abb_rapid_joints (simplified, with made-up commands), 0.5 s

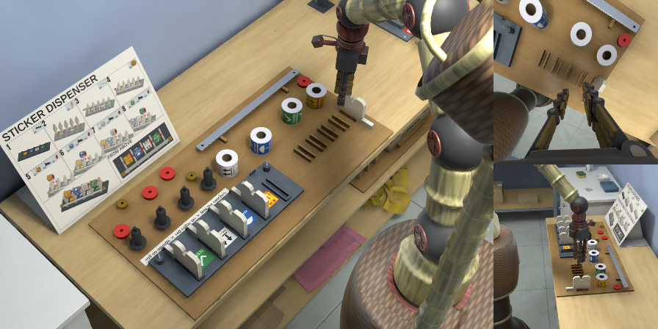R joints 38 15 27 92 0 46 117, 477 -349 157, 0 0 -100, 41 -91 0, 30. Torso joints 246. Base. Camera -102 821 1492, 38 -49 -79, -80 -60 -1
MoveAbsJ [38.2,14.6,27.1,92.2,0.2,45.9,117.2], v10, fine, tool0;
g_MoveTo 30.3;
Set_torso [246.3];
Set_base [0.0,0.0,0.0];

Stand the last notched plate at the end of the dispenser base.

MoveAbsJ [43.3,21.2,26.2,85.6,-0.7,46.5,142.2], v150, fine, tool0;
